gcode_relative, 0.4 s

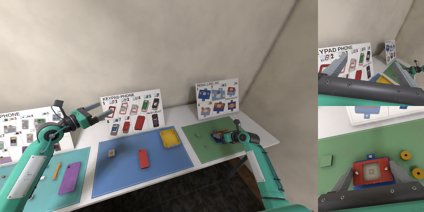R 587 -520 857, 71 10 -70, 14 -99 0, 87. L 603 195 1167, 68 -73 -7, -72 -68 14, 110. Base. Camera 139 -12 1525, 77 -11 -63, -14 -99 0

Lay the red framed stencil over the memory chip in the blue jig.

T1 G91 G1 X0.1 Y0.2 Z-1.2 A0.0 B0.0 C0.0 S76.7
